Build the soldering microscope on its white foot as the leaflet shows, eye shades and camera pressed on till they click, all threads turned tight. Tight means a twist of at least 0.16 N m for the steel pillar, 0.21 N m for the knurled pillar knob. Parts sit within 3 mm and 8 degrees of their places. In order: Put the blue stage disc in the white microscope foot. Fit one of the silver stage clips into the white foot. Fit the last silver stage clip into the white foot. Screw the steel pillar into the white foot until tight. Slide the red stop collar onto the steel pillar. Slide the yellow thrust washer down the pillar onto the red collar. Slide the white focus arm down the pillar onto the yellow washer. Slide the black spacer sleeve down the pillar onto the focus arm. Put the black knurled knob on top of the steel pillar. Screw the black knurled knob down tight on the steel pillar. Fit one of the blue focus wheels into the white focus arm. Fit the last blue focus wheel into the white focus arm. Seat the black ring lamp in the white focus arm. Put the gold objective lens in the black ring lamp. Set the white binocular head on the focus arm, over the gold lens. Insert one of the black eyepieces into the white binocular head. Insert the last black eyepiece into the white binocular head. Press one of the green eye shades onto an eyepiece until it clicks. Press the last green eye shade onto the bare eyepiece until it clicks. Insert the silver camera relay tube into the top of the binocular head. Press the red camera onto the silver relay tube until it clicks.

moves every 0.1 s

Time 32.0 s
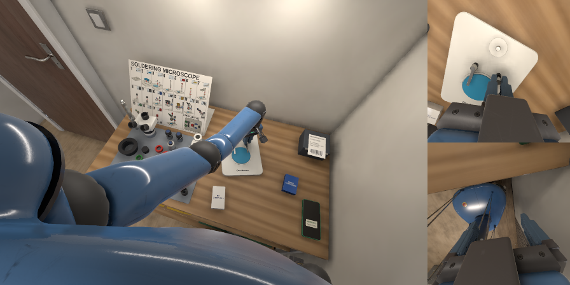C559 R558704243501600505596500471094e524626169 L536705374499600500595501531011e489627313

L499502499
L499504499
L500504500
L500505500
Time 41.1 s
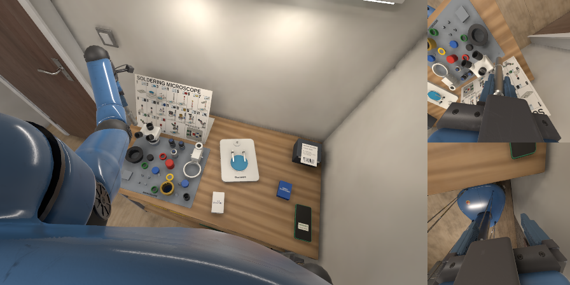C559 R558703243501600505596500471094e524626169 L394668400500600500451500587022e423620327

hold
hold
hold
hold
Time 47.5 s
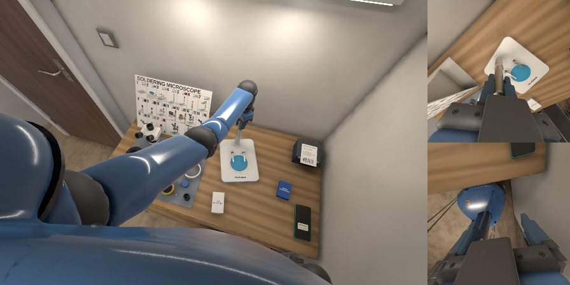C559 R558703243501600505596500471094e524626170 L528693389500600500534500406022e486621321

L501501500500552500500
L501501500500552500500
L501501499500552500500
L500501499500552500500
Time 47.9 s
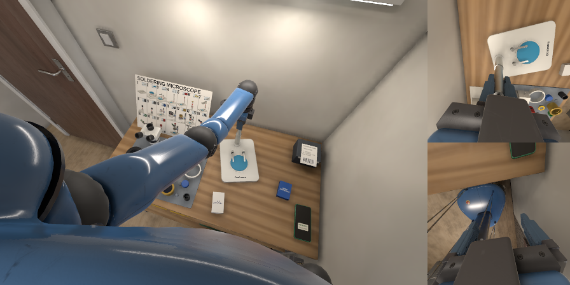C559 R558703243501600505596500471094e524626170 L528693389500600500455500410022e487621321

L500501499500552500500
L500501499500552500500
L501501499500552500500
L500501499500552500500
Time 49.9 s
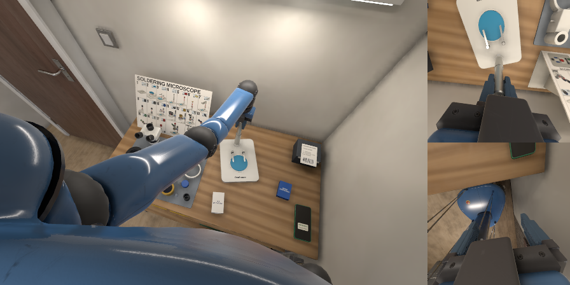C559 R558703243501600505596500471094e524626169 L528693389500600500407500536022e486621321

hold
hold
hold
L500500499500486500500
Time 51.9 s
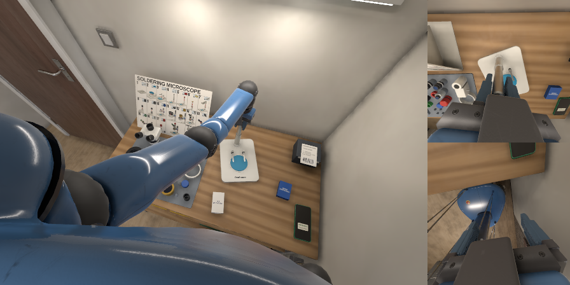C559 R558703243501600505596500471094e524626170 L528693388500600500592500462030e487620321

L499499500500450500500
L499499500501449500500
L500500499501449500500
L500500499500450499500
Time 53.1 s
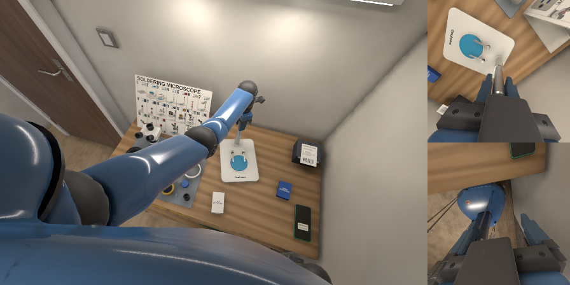C559 R558703243501600505596500471094e524626170 L528693388500600500461500592030e487620321

L500500500501450500500
L500500500500463500500
L500499500500484500500
hold
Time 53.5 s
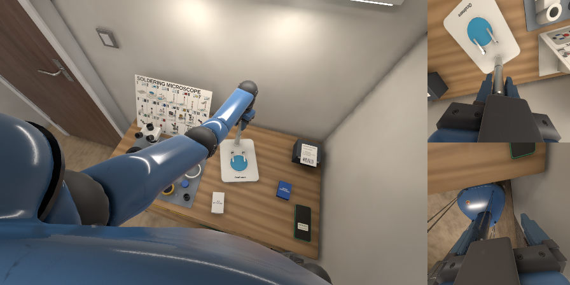C559 R558703243501600505596500471094e524626170 L528693388499600500426499567030e487621321

L500500499500500500482
L500500500
hold
hold
hold
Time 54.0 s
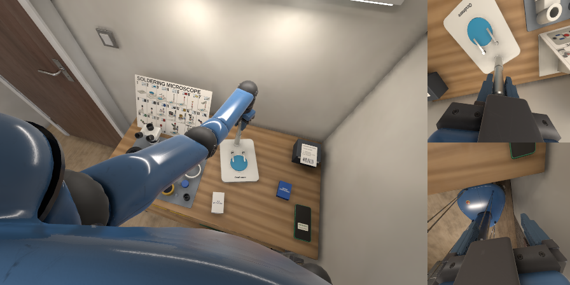C559 R558703243501600505596500471094e524626170 L528693388499600500426499567022e487621321

hold
hold
L500500500500514500500
L500500500500535500500
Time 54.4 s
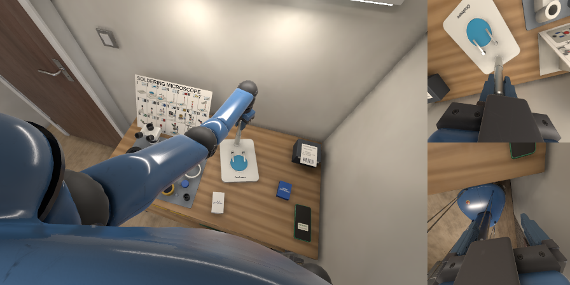C559 R558703243501600505596500471094e524626170 L528693388500600500432500574022e487621321

L500500499500547500500
L500500499500550500500
L500500499500551500500
L500500499500551500500
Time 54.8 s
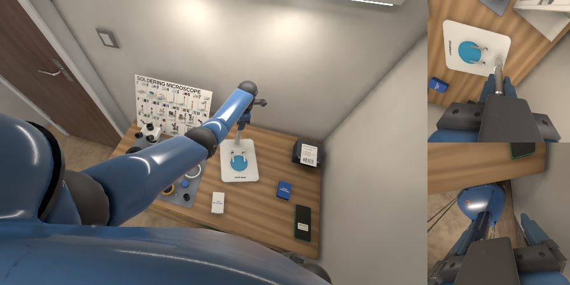C559 R558703243501600505596500471094e524626169 L528693388500600500501500600022e486621321

L500500499500551500500
L500500499500551500500
L500500499500551500500
L500500499500551500500
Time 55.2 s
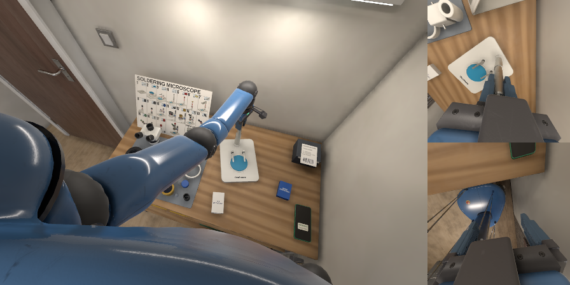C559 R558703243501600505596500471094e524626169 L528693388500600500572500570022e486621321

L500500499500551501500
L500500499500550501500
L500500499500550501500
L500500499500551501500
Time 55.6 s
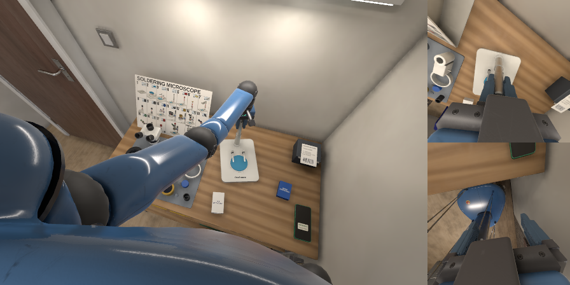C559 R558703243501600505596500471094e524626169 L528693388500600500600500499022e486621321

L500500499500551501500
L499500499500551501500
L499500499500551501500
L499500499500551501500
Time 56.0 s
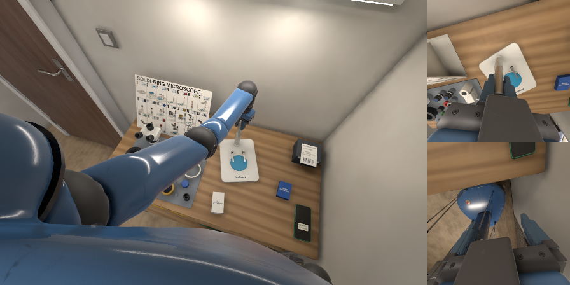C559 R558703243501600505596500471094e524626169 L528693388500600500570500428022e486621321

L499500499500551501500
L499500499500550501500
L499500499500550501500
L499500499500551501500
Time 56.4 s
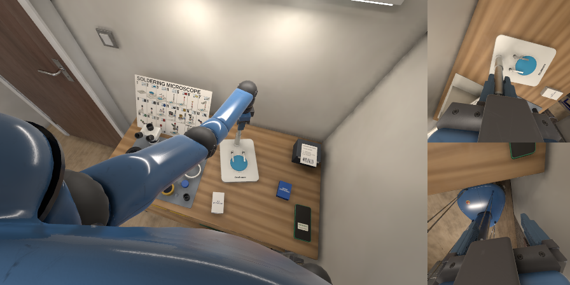C559 R558703243501600505596500471094e524626169 L528693388500600500499500400022e486621321

L499500499500551501500
L499500499500551500500
L499500500500551500500
L500500500501551500500
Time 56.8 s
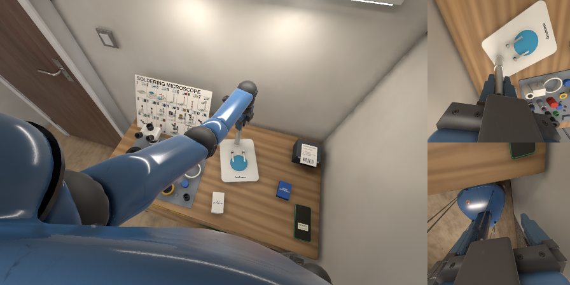C559 R558703243501600505596500471094e524626169 L528694388500600500428500431022e486621321

L500500500501550500500
L500500500500551500500
L500500500500551500500
L500500500501550500500
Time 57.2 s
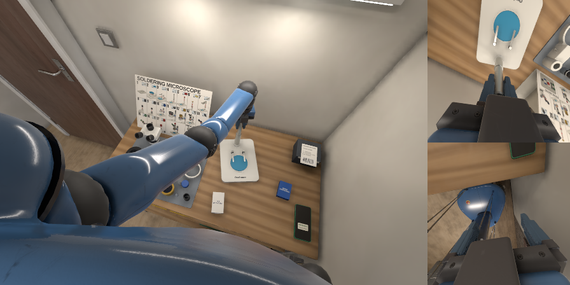C559 R558703243501600505596500471094e524626170 L528694388500600500400500502022e487620322

L500500500500537500500
L500500500500517500500
hold
hold
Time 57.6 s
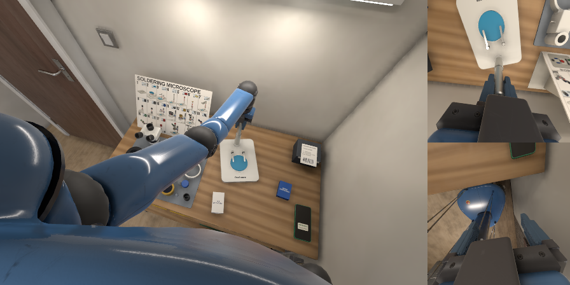C559 R558703243501600505596500471094e524626170 L528694388500600500406500535022e487620322

L500500500500500500510
L500500500500500500508
hold
hold
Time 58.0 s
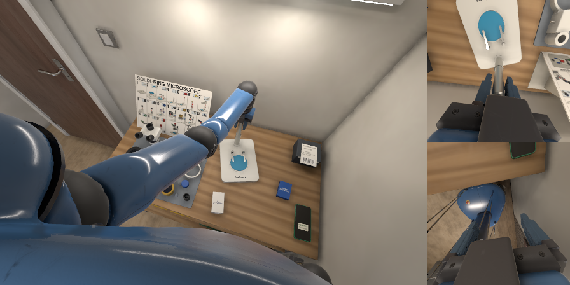C559 R558703243501600505596500471094e524626170 L528694388500600500406500535031e487620322

L500499500500494500500
L500499500501476500500
L500500500501458500500
L499500499500450500500
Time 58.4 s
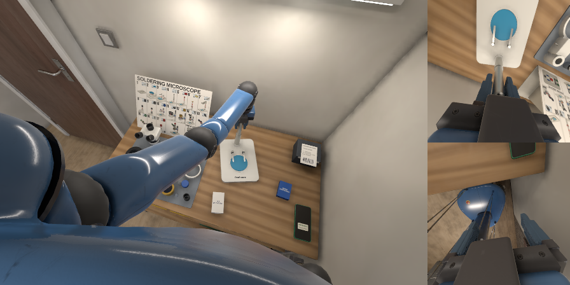C559 R558703243501600505596500471094e524626170 L528694388500600501400500491030e486621321

L500499500500449500500
L500500500500450500500
L500500500500449500500
L500500500500449500500
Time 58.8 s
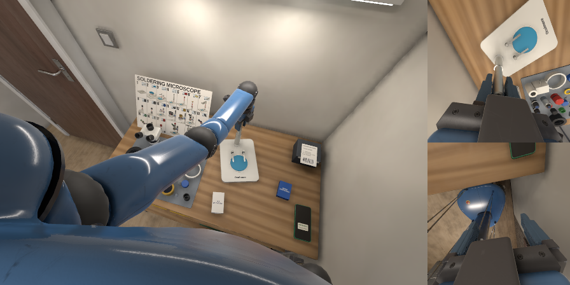C559 R558703243501600505596500471094e524626170 L528694388500600500437500423030e487621321

L500499500500450500500
L500499500500450500500
L500500500500449500500
L500500500500449500500
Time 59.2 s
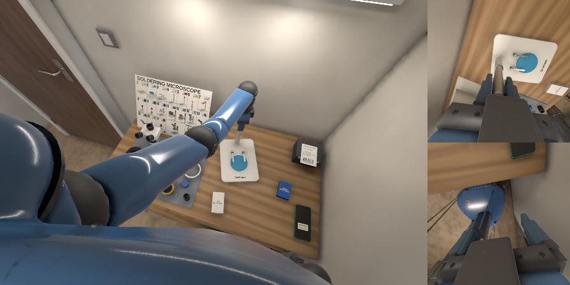C559 R558703243501600505596500471094e524626170 L528694388499600500510500400030e487620322

L500500500501449500500
L500499500501449500500
L500500499500450499500
L499500500500450499500
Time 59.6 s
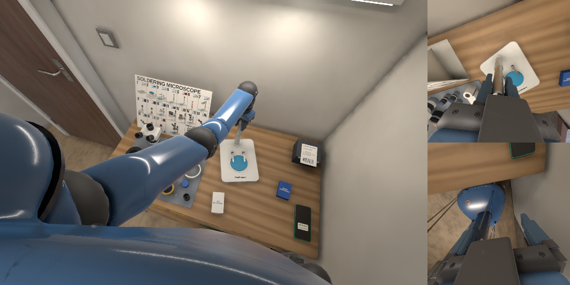C559 R558703243501600505596500471094e524626170 L528694388500600500577500436030e486621321

L499500500500449500500
L500499500500449500500
L500499500500449500500
L500500500500449500500
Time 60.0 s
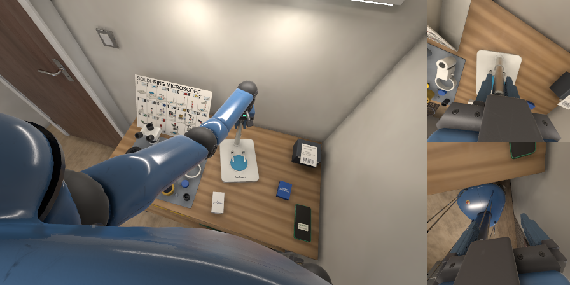C559 R558703243501600505596500471094e524626170 L528693388499600500600501510030e486621321

L500500500500449500500
L500500500500450500500
L500500500500450499500
L500500500501449499500
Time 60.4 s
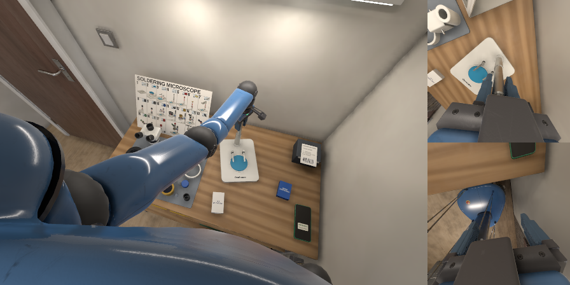C559 R558703243501600505596500471094e524626170 L528694389500600500563500577030e486620321

L500500499500449500500
L500499499500449500500
L500499500500450500500
L500500500500450500500
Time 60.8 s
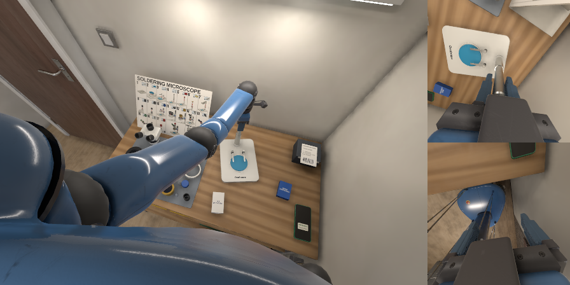C559 R558703243501600505596500471094e524626170 L528694388500600500490500600030e486621321

L500500500500449500500
L500500500500449500500
L500500500501455500500
L500500500501473500500
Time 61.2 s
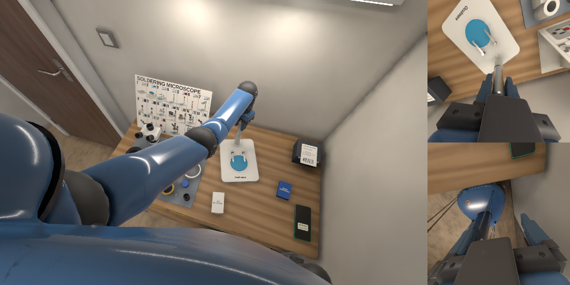C559 R558703243501600505596500471094e524626169 L528694388500600501428499570030e486621321

hold
L500499500
L500499500500500500482
hold
hold
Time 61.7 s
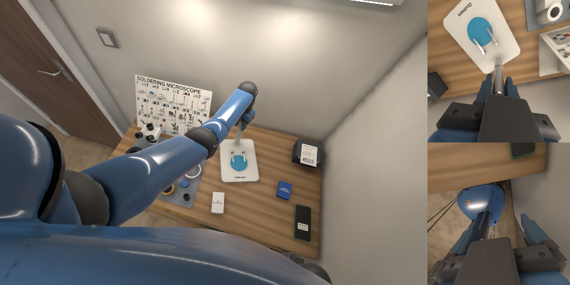C559 R558703243501600505596500471094e524626170 L528694388500600501426499567026e486621321

hold
hold
hold
L500500500500505500500
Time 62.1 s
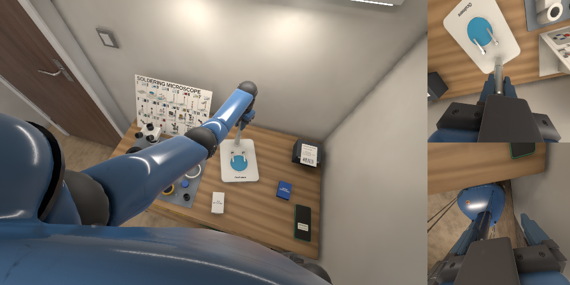C559 R558703243501600505596500471094e524626170 L528694388500600500427500568022e486621321

L500500500500524500500
L500500500500543500500
L500500500500550500500
L500500500500551500500
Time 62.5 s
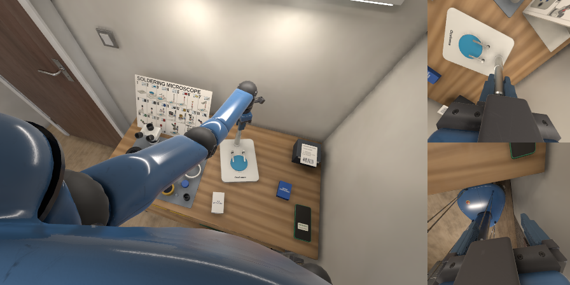C559 R558703243501600505596500471094e524626170 L528694388500600500482500598022e486621321

L500500499500551501500
L500500499500550501500
L500500499500551501500
L500500499500551501500
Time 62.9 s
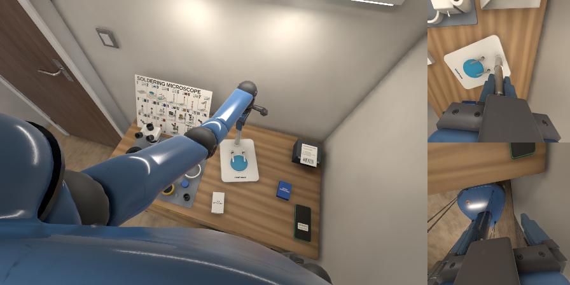C559 R558703243501600505596500471094e524626169 L528694388500600500557500582022e486621321

L500500499500550501500
L500500499500551501500
L500500499500551501500
L500500499500551501500
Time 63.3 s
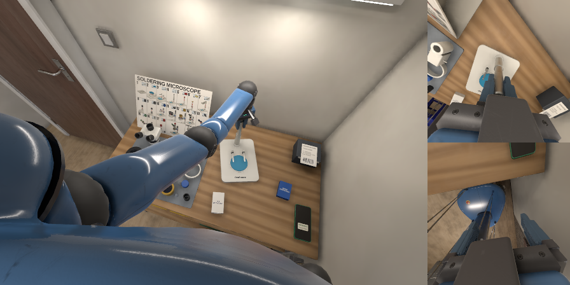C559 R558703243501600505596500471094e524626169 L528694388500600500598500518022e486620321

L500500499500551501500
L500500499500551501500
L500500499500551500500
L499500499500551500500
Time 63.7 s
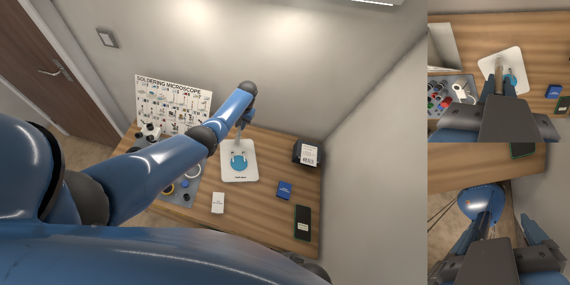C559 R558703243501600505596500471094e524626169 L528694388500600500582500443022e487620322

L499500499501550500500
L499500499501550500500
L499500499500551500500
L499500499500551500500
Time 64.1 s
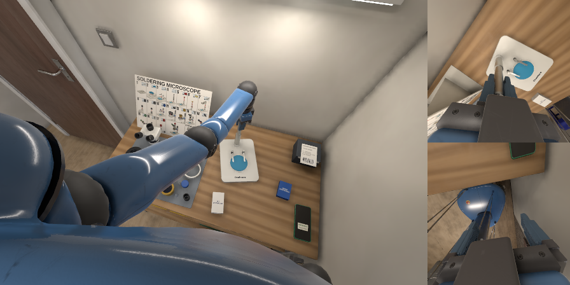C559 R558703243501600505596500471094e524626169 L528694388500600500518500402022e486620321

L499500499500551500500
L499500499500551500500
L499500499500551500500
L499500500500551500500
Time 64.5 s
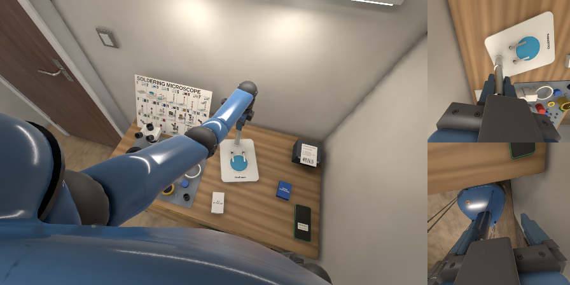C559 R558703243501600505596500471094e524626169 L528694388500600500443500418022e486621321

L499500500500550500500
L499500500500550500500
L499500500500551500500
L499500500500551500500
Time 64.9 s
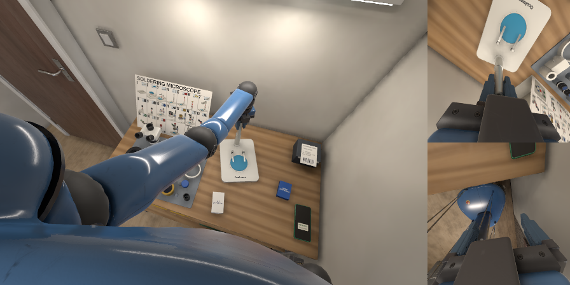C559 R558703243501600505596500471094e524626170 L528694388500600500402500482022e486621321

L500500500500551500500
L500500500500546500500
L500500500500527500500
hold
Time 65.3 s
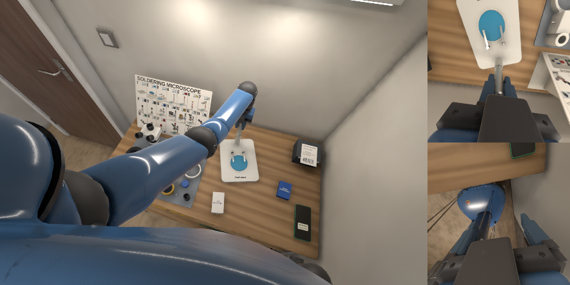C559 R558703243501600505596500471094e524626170 L528694388500600500406500535022e487621321

hold
L500500500500500500510
L500500500500500500508
hold
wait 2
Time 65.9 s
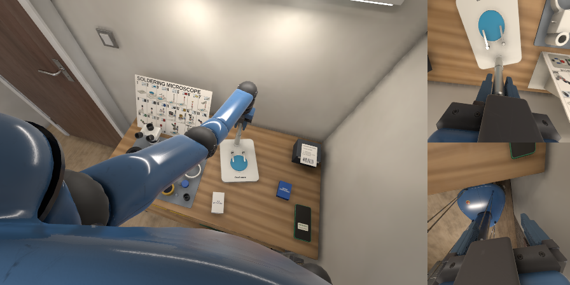C559 R558703243501600505596500471094e524626170 L528694388500600500406500535030e486621321

hold
hold
L500499500500486500500
L500499500500465500500
L500500500500453500500
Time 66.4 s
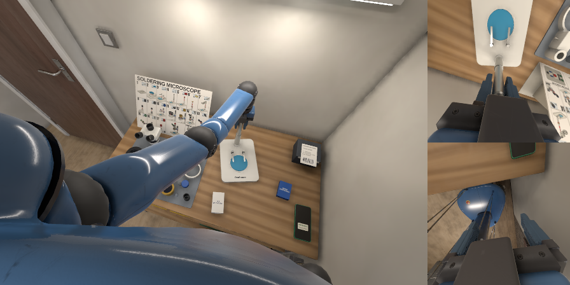C559 R558703243501600505596500471094e524626170 L528694388500600500400500500030e487620321

L500500500500450500500
L500500500500449500500
L500499500500449500500
L500499499500449500500
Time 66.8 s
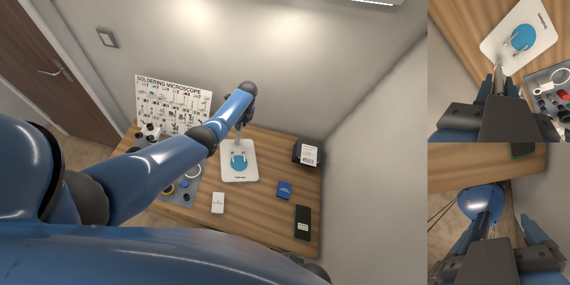C559 R558703243501600505596500471094e524626170 L528694388500600500429500429030e487620322

L499500499500450500500
L499500500500450500500
L500500500500449500500
L500500500500449500500
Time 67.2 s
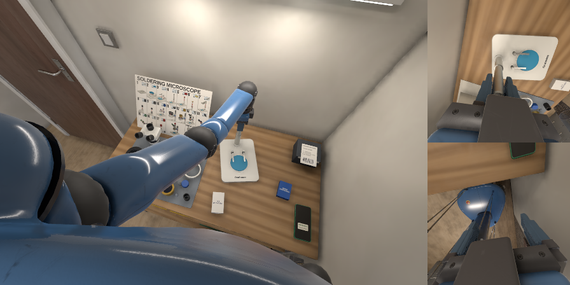C559 R558703243501600505596500471094e524626170 L528694388500600500500500400030e486621321

L500500500500449500500
L500500500500450500500
L500499500500450500500
L500499500500449500500
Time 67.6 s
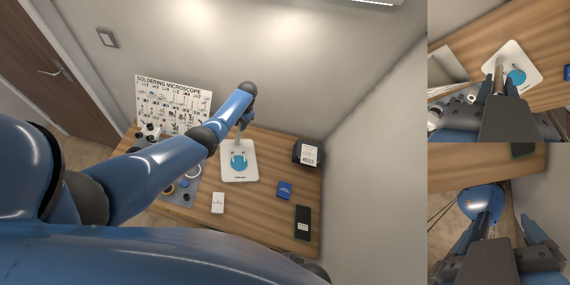C559 R558703243501600505596500471094e524626170 L528694388500600500570500429030e486621321

L500500500500449500500
L500500500500449500500
L500500500500450500500
L500499500500450500500
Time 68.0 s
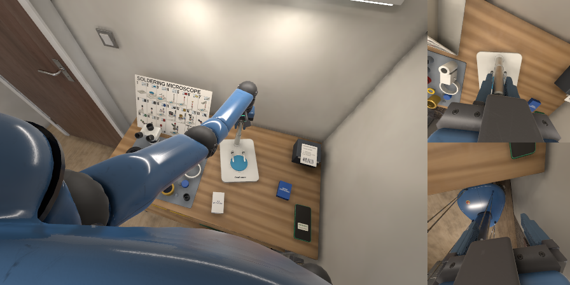C559 R558703243501600505596500471094e524626170 L528694388500600500600500499030e487620322

L500499500501449500500
L500500500501449500500
L500500499500449500500
L500500500500449499500
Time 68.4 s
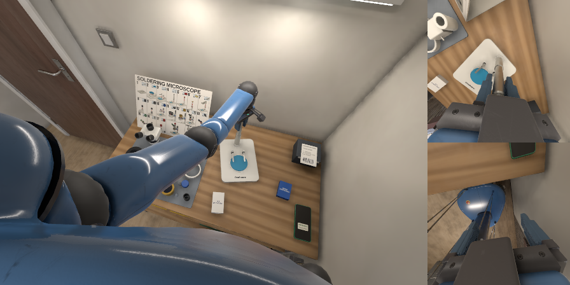C559 R558703243501600505596500471094e524626170 L528694388500600500571500571030e487620321

L500500500500450499500
L499500500500450500500
L500499500500449500500
L500500499500449500500
